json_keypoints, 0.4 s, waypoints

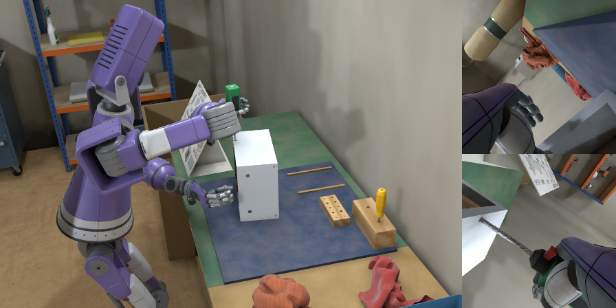R 483 161 1205, 99 8 -7, -8 100 -5, 0, tips 16 46 120, 20 59 121, 5 48 123, -12 56 120. L 372 -15 974, 97 -14 17, 15 99 0, 46, tips 15 -16 124, 21 -77 125, 4 -77 125, -12 -78 122. Base. Camera 134 -1541 1999, 14 86 -49, 98 -20 -6
{"right": {"points": [363.7, 150.9, 1213.6, 483.8, 150.7, 1205.4, 482.2, 170.6, 1204.5], "thumb": [15.8, 45.7, 119.6], "index": [20.2, 58.8, 121.0], "middle": [4.8, 47.9, 122.8], "ring": [-12.2, 55.7, 119.5]}, "left": {"points": [255.0, 2.1, 952.8, 376.7, 17.5, 973.7, 367.1, -47.8, 973.6], "thumb": [14.9, -16.1, 124.3], "index": [20.9, -77.1, 125.4], "middle": [4.1, -77.3, 125.5], "ring": [-12.4, -77.6, 121.8]}, "base": [0.0, 0.0, 0.000]}

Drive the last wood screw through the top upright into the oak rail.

{"right": {"points": [362.6, 152.2, 1199.1, 482.8, 149.9, 1191.6, 481.4, 169.9, 1190.3], "thumb": [22.4, 81.6, 95.6], "index": [20.3, 52.8, 119.0], "middle": [4.9, 35.3, 116.4], "ring": [-12.2, 59.1, 120.9]}, "left": {"points": [255.9, 2.5, 952.5, 377.6, 17.8, 973.3, 368.0, -47.3, 973.3], "thumb": [15.1, -15.8, 124.4], "ring": [-12.4, -77.7, 121.8]}, "base": [0.2, 0.0, 0.000]}
